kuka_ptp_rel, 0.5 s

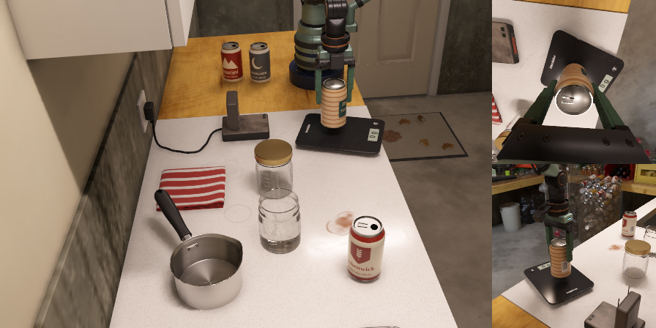R joints 0 12 121 46 0, 358 -1 1030, 1 0 -100, 0 100 0, 66. Camera 1585 -204 1707, -82 -2 -58, 2 100 -7

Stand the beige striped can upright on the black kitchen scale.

PTP_REL {A1 -0.08, A2 1.15, A3 0.59, A4 -1.74, A5 0.08}
GRIP(55.9)
